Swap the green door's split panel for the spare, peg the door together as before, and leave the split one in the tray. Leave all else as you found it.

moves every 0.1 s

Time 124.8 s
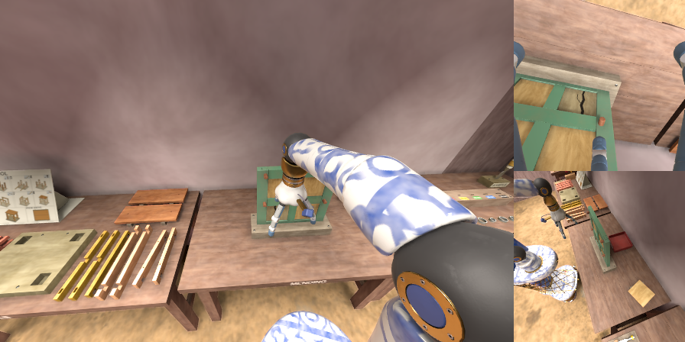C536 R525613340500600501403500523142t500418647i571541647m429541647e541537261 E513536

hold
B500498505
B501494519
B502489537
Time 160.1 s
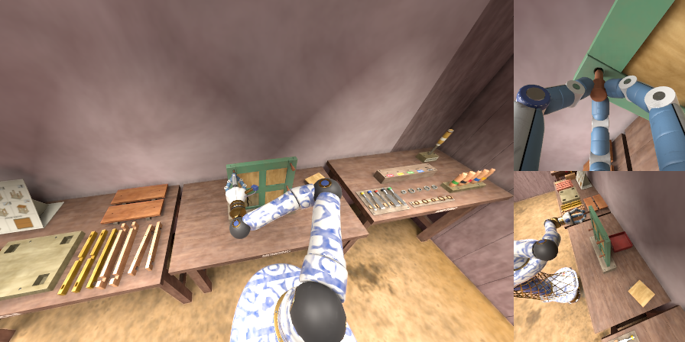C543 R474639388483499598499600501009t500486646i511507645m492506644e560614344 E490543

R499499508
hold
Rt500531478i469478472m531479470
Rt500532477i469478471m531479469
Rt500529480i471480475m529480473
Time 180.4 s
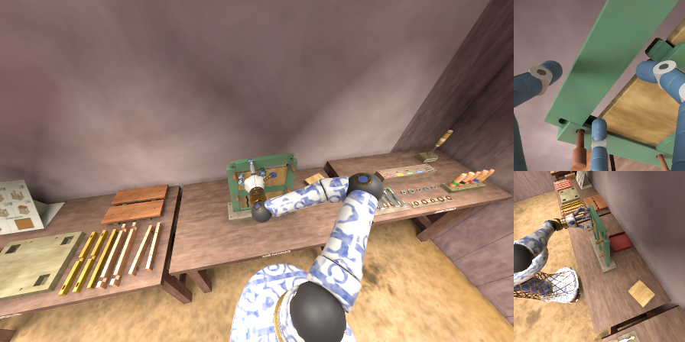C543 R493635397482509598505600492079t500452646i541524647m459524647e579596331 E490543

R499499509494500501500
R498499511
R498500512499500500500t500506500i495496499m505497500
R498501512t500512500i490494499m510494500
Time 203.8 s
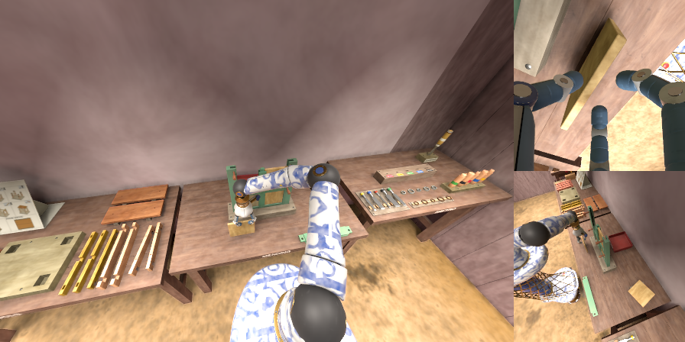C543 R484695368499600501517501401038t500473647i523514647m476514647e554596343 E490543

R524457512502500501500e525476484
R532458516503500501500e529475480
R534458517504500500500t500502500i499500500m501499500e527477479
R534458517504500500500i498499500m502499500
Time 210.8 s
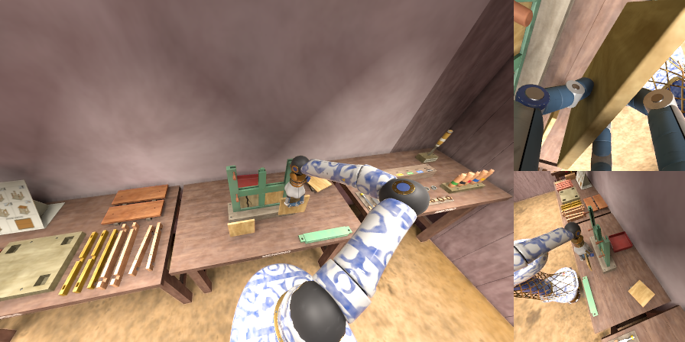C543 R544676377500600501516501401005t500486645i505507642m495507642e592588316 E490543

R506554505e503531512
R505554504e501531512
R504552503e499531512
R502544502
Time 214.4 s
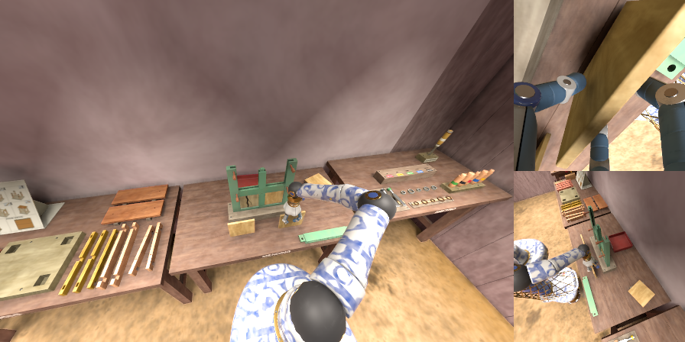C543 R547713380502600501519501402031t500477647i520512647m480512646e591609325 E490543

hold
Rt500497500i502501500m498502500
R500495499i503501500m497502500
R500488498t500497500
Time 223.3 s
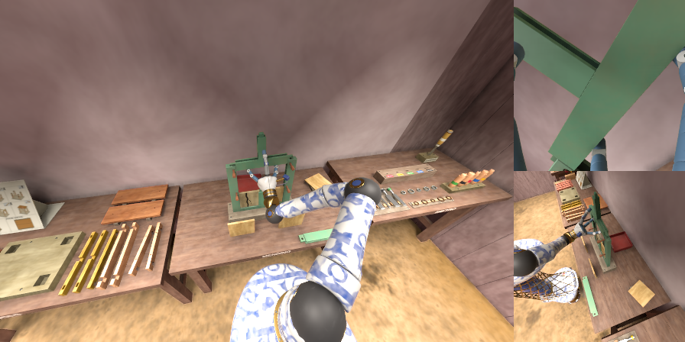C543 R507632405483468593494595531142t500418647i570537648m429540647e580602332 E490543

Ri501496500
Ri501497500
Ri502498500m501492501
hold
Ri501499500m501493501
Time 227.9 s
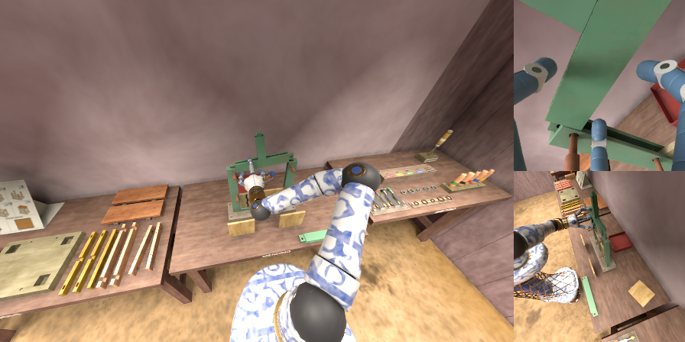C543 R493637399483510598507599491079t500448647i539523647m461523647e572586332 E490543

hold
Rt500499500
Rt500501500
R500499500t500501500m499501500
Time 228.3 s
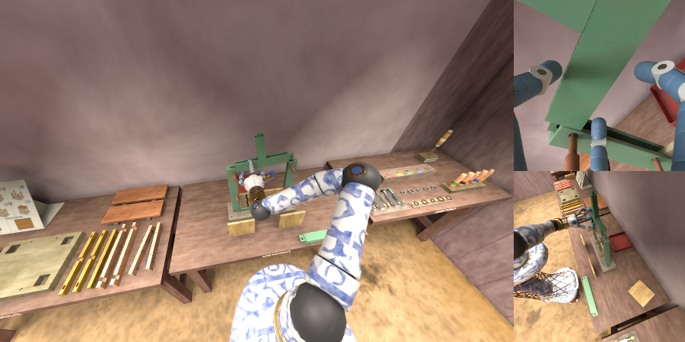C543 R493637399483510598507599491078t500452647i540523647m460523647e572586332 E490543

R499497500499500498500
R498495502498500496500
R497496507
R497499512500500499500t500503500i498499500m503499500
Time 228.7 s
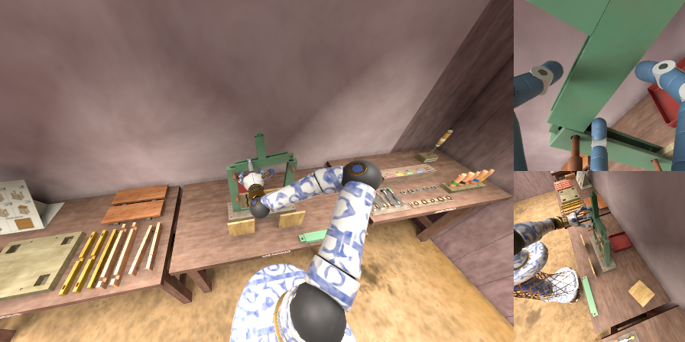C543 R492635400483512598511599489078t500453647i540523647m459523647e571584331 E490543

R496501511501500500500t500509500i493496500m507496500
R496501506503499500500t500512500i490494500m510494500
R494501502506499501500t500512500i490494500m511494500
R494501500507499501500i493496500m507496500
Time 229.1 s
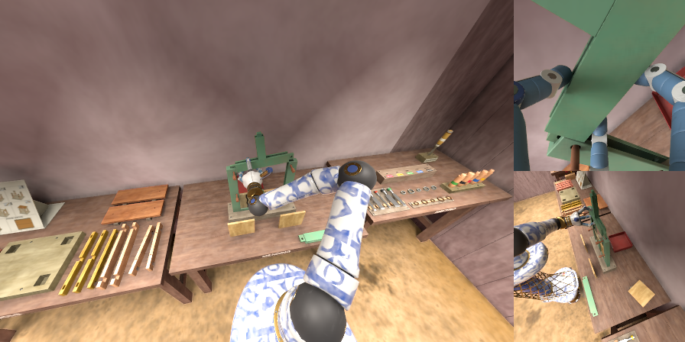C543 R490636403483508598511599494059t500463647i533519647m468519647e569587334 E490543

Rt500504498i495496498m505496498
R498500499t500503498i495496498m503496498
Rt500510497i490493497m509493497
R499499500t500511498m509493497
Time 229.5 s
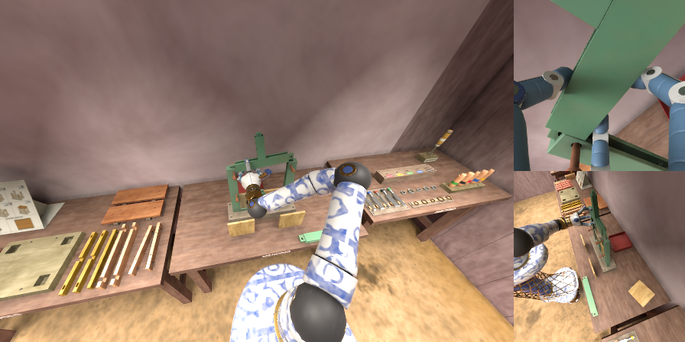C543 R489636403482505598510599497052t500465646i528519646m472518646e568588335 E490543

Rt500512498i491492497m510492497
Rt500512497i492490497m508490497
R500499500501500501500t500513496i492489496m508489496
R500496500501500503500t500514496i491488496m509488496
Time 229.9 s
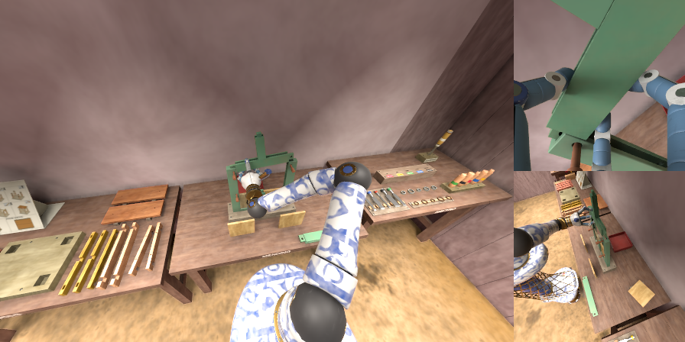C543 R489636403482504598509600498048t500466646i525519646m476519646e568589335 E490543

R499493500501500505500i488489495m512489495
R500491500502500506500t500514496i487487494m512486494
R500490500502500506500t500514496i486486494m513485494
R500490500501500506500t500516495i487486494m512482493
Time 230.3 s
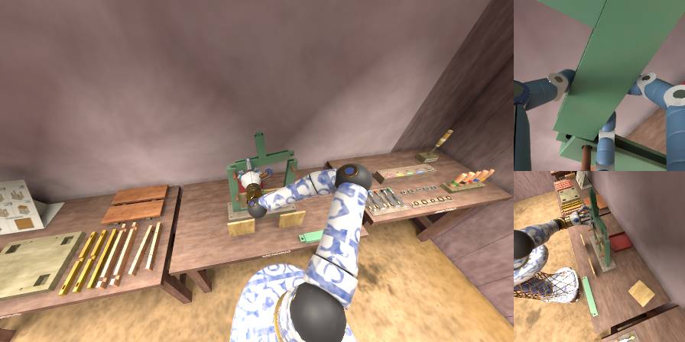C543 R489633403482501598502600499044t500469646i521519645m481523645e570590334 E490543

R500490500501500505500t500517494i487486493m510479493
R500488500500500501500t500518494i487485493m508476493
R500484499498500499500t500519494i486485492m505474494
hold
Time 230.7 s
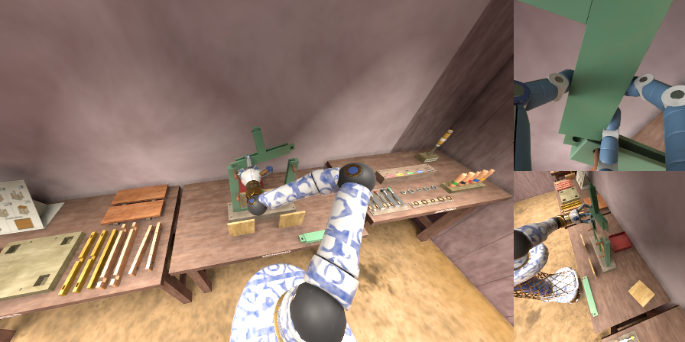C543 R490629403482502598501600498041t500469646i519518645m486524644e571587332 E490543

R499494499t500517494i489486493m500474495
Rt500516494i492488495m498474496
Rt500515495i495489496m496475497
R500498498t500514496i497491497m495477498
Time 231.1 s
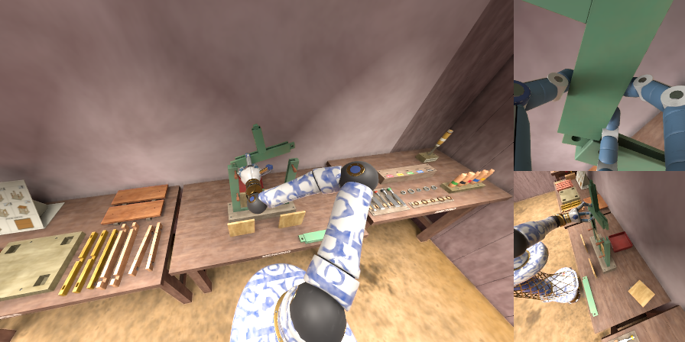C543 R489628403482502598501600498041t500469646i519518645m486524644e571586332 E490543

Rt500513496i498491498m495478498
R499500498500500503500
R498501498499501504500i499490498m494479499
R497502498499502504500
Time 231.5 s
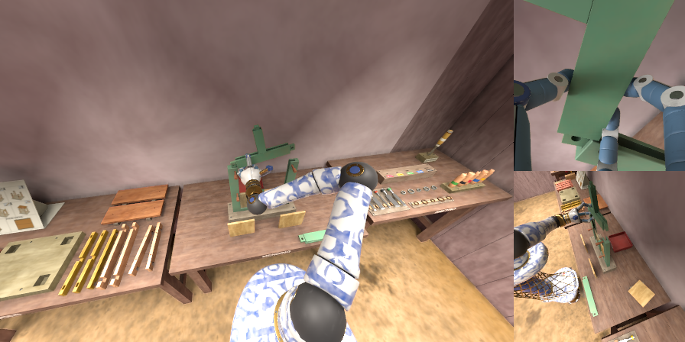C543 R489629403482502598499600497041t500469646i519518645m486524644e571587333 E490543

R497502498500502504500
R497502498500501505500
R498501498i500490498
Ri499489498m500481497
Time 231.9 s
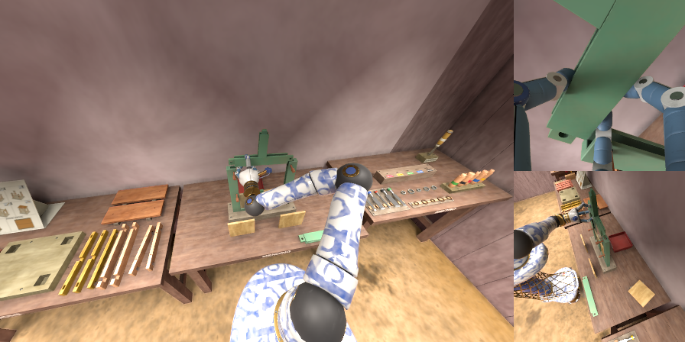C543 R488629402484502599494600497043t500467647i517519645m478519646e570590335 E490543

Rt500519494i496484496m509481493
Rt500521493i494482495m512480492
Ri494482494
R501499500498500500500
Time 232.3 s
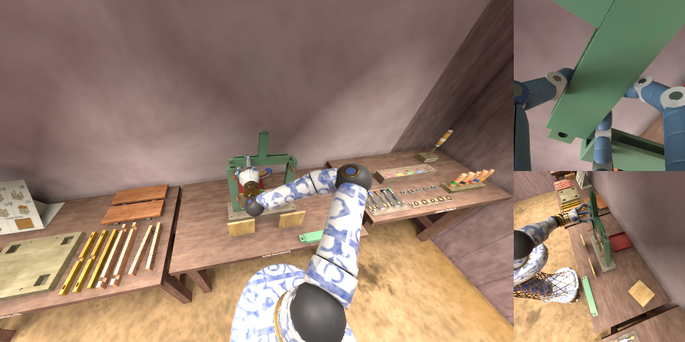C543 R488630402484502599493600497042t500467647i518519645m479518646e570590335 E490543

R501496501494500498500i495482495m510480492
R502494501491500496500
R502493501489499496500t500520493i497482495m509481493
R502493502488499496500
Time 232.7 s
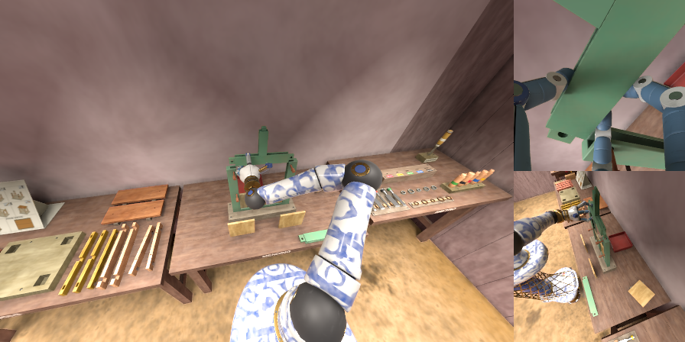C543 R489628403484516597498599483042t500467647i518519645m478518646e571584331 E490543

R503493502488499495500i499482496m508482494
R502494502489499495500
R502495501491499496500
R501496500493499497500
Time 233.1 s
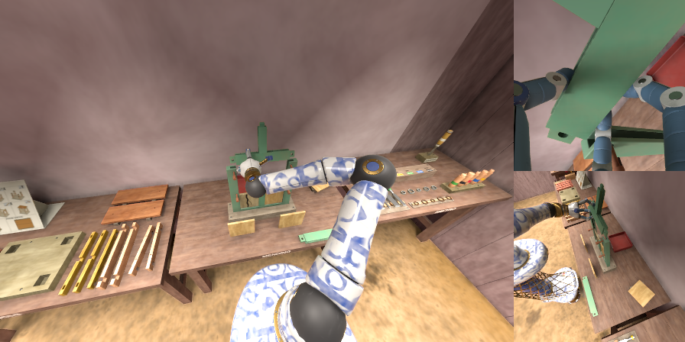C543 R490627403484532593504595468042t500467647i518519645m479518646e572575325 E490543

R501497500i500481496
hold
R500499500500500499500
hold
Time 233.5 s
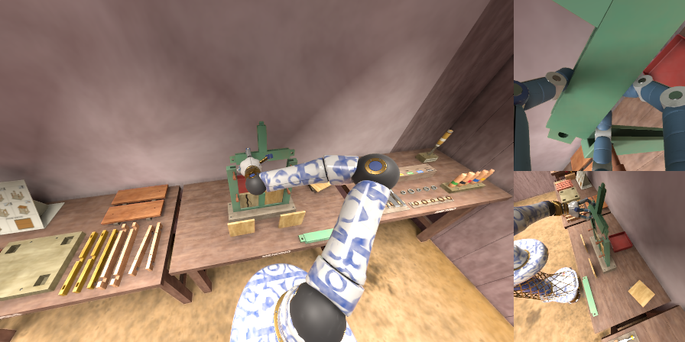C543 R490626404484534593505594466042t500467647i518518645m479518646e572573324 E490543

hold
R501497494501500498500t500520494i490486493m514486492
R502494487
R504496473500500499500
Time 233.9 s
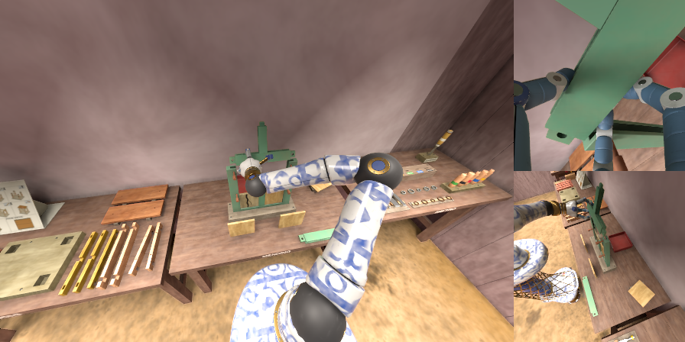C543 R490625400484534593506594467040t500467647i516520645m482519645e572571322 E490543

R506501462497500500500t500518494i492485494m510486494
R504510458492500500500t500517495i495485495m506486495
R500518459487500498500t500516495i497485496m505487496
R496524461483501497500t500515496m504487497
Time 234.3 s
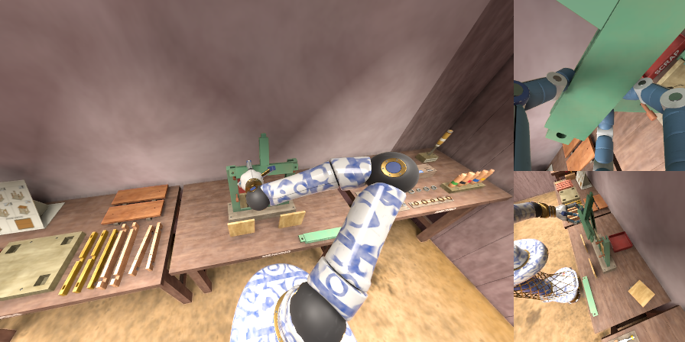C543 R491631382485546587507589454040t500467647i516520644m482519645e574566317 E490543

R494526462481501496500i499485497m503487497
R494528463481500496500
R495530464481500496500t500514496i500485497m502488497
R497534466480500496500i501486498m500489498e494505510
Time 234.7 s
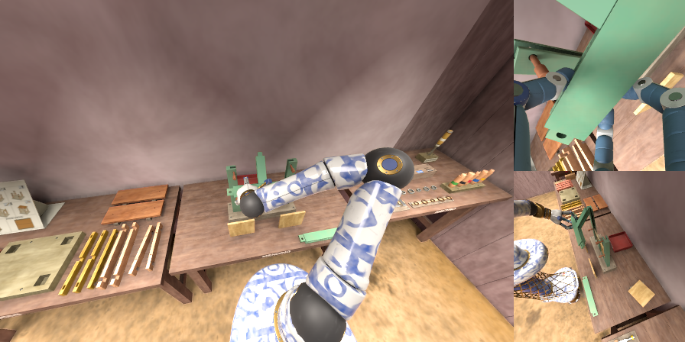C543 R489644366488569572511573432040t500467647i516519645m483518645e570564317 E490543

R499538469480500496500t500514496
R502542473481500496500i501486498m499489498
R503546476481500496500
R506548480483500497500e498525521
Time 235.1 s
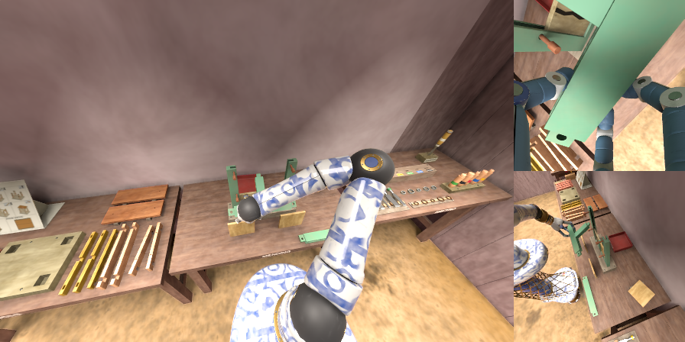C543 R490664355492586550514551415040t500466647i517518645m482518645e567569324 E490543

R508550485484500497500e501531522
R509552488485500497500t500515496i499486497m499488499e501533522
R510552490486500497500t500516495m500487498e500533519
R510551490487500497500e501533517
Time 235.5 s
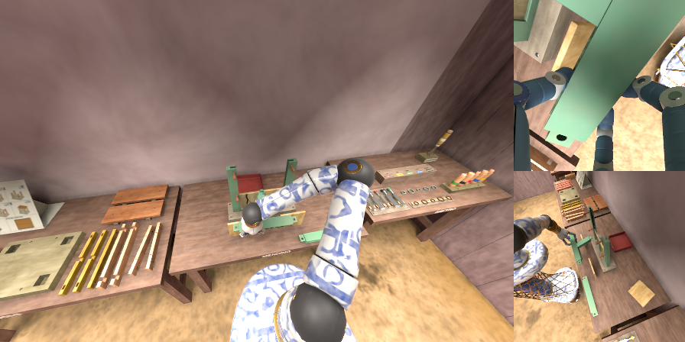C543 R494686349495595530515531406040t500466647i517518645m483518644e568583333 E490543

R510551491487500497500m499487499e500536516
R510552491487500497500m498487499
R510551491487500497500
R510549492488500498500e500537509
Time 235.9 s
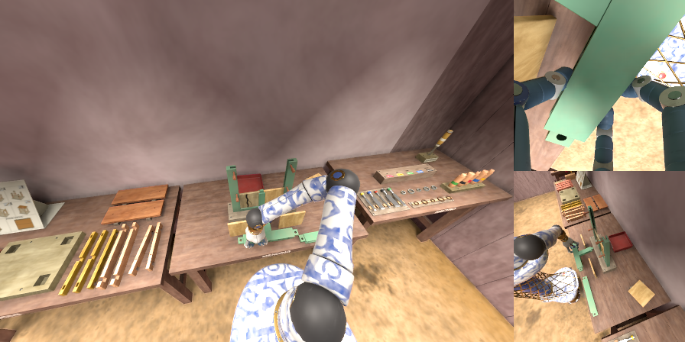C543 R499709345498599511516511402040t500465647i517517645m483518645e567599339 E490543

R509545493489500498500
R507535495493500498500i499487497m497487499
R503525497497500499500
R501521499499500499500
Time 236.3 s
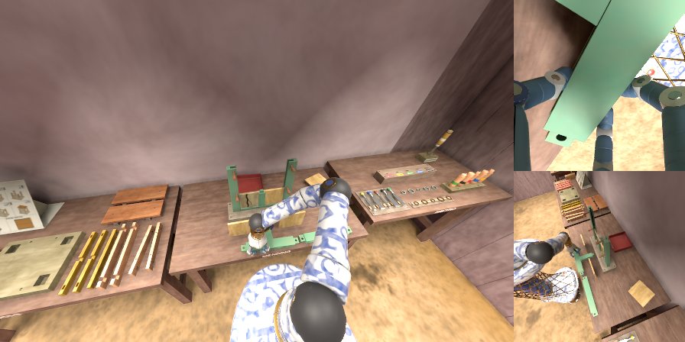C543 R501724343500600501516501401040t500465647i517517645m482518645e566611342 E490543

R501519500
R500518500
R500517500500500500500t500513497i497494498m500494500e500516501
R500511500t500505499i500497500m500497500e501511501
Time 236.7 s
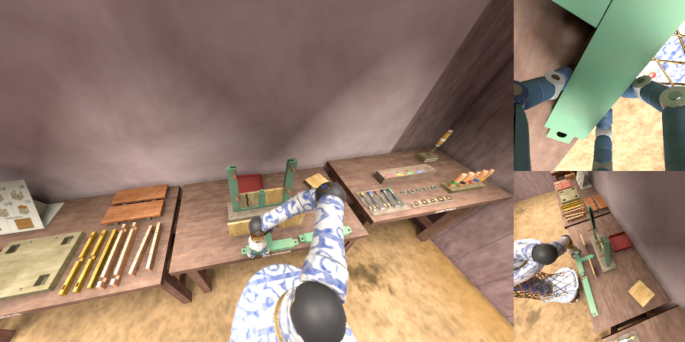C543 R501731344500600500517500401041t500465647i517518644m481517646e564618343 E490543

Rt500499500i501500500m501501499
Ri502500501m500501499
Rt500498500i503500500m499501499
Rt500498500i503500500m498501500
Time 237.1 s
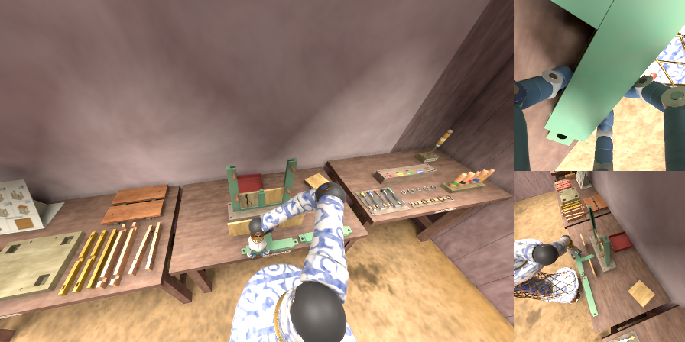C543 R501732344500600501517501401045t500462647i518519645m481519645e564618343 E490543

Rt500495500i509502501m492503501
Rt500489499i519506501m482506501
Rt500484499i526510501m478506501
Rt500490500i519505501m484504501
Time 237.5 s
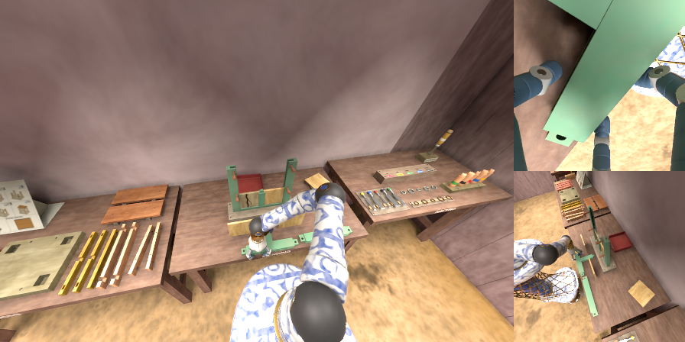C543 R501732343500600501517501401077t500449646i538525646m464524646e565618343 E490543

Rt500498500i508501501
Rt500504500m497500500
hold
hold
hold
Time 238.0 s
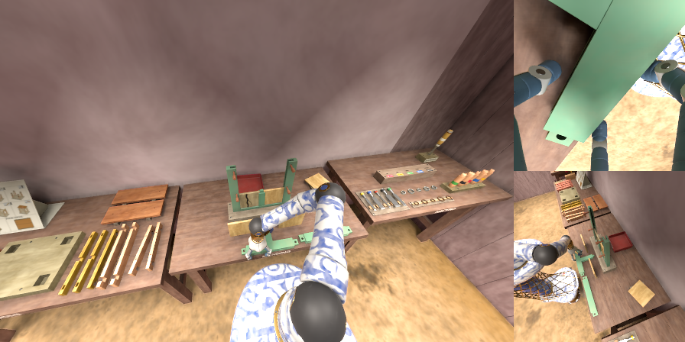C543 R501732344500600501517501401081t500451647i542525647m459524646e565618343 E490543

hold
R500498498
R501494497
R501484497
R500473500
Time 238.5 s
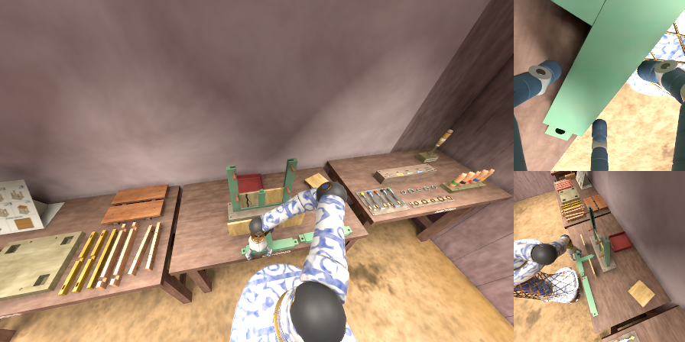C543 R501729343500600501517501401081t500452647i542524647m458524646e565616342 E490543

R502462507501500500500e509471494
R505455513502500501500e512466490
R507454518503500501500e513463487
R507454523504500501500t500503500i498498500m502498500e512464485
